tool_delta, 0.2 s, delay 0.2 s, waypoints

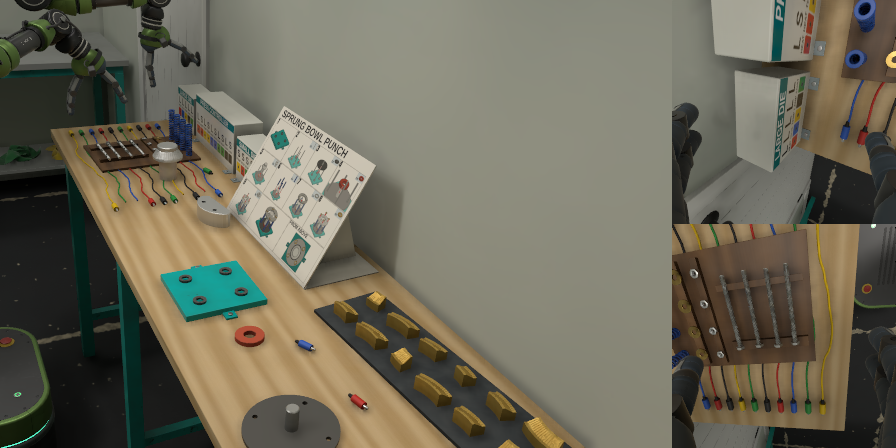R -622 620 1909, 12 99 6, -87 13 -48, 126, tips 0 -75 146, 12 74 147, -12 74 147. L -459 571 2152, 42 88 23, -77 48 -43, 126, tips 0 75 145, 12 -74 147, -12 -74 147. Base. Camera 783, 4 44 90, 100 -9 0

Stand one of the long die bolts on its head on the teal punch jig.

R508500543500500500480t500514500i500486500m500486500 L504514493494504481500 B500500500
